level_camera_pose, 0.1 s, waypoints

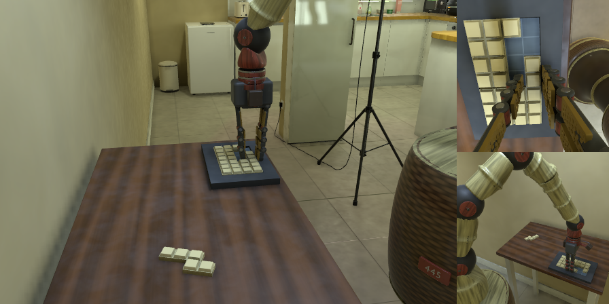R 53 376 902, 0 100 0, 99 0 15, 28. Camera 414, 0 39 92, 100 1 0
R513594476500600500599500515028

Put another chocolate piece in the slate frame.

R513592476500600500599500515029
